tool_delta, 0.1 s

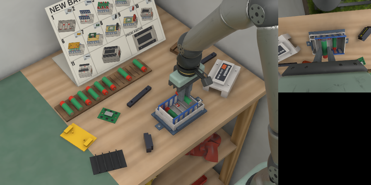R 147 980 845, 0 100 0, -77 0 -64, 17. Base. Camera 1065, 0 75 66, 100 0 0

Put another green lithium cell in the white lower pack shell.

R501501505500500500496
